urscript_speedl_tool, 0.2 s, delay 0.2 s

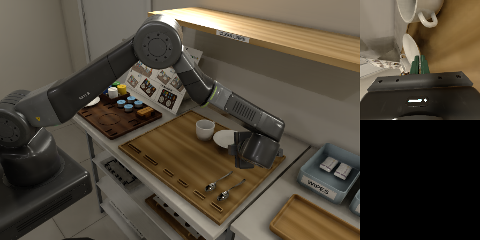R 209 546 718, -7 57 82, 5 82 -57, 4. Base. Camera 1459, 2 52 85, 100 -4 0

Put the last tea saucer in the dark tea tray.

speedl(in_tool([0.001, 0.000, -0.003, 0.02, 0.00, 0.00]), a=5)
rq_move(255)
set_base([0.000, 0.000, 0.00])
